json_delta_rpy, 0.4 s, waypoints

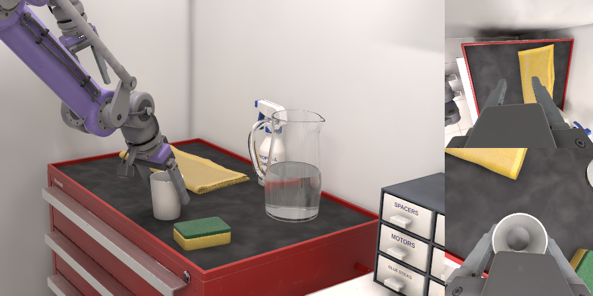R 450 31 833, 46 19 -87, 37 -93 0, 66. L 458 381 1001, 34 2 -94, 94 6 34, 45. Camera -253 -1147 1350, 55 78 -29, 82 -57 2

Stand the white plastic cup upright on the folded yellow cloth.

{"right": {"position": {"x": 7.0, "y": 9.3, "z": 12.5}, "rotation": {"roll": 0.0, "pitch": 0.0, "yaw": 0.7}, "grip": 0.79}, "left": {"position": {"x": 0.0, "y": -0.1, "z": 0.0}}}
